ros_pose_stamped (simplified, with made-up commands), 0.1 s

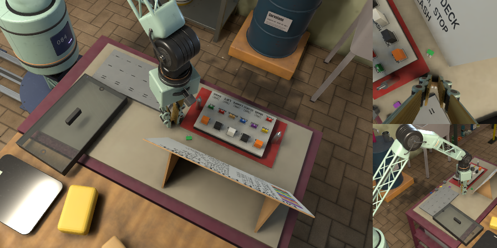R 807 -235 898, 0 0 -100, -57 -82 0, 18. Base. Camera 1022 -716 1800, -16 47 -87, 89 44 8
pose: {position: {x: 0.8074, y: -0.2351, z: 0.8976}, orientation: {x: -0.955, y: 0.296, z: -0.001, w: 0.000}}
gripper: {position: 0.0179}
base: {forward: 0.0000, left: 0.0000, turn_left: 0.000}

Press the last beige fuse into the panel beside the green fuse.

pose: {position: {x: 0.8034, y: -0.2329, z: 0.8955}, orientation: {x: -0.936, y: 0.352, z: -0.001, w: 0.000}}
gripper: {position: 0.0136}
base: {forward: 0.0001, left: 0.0000, turn_left: 0.000}
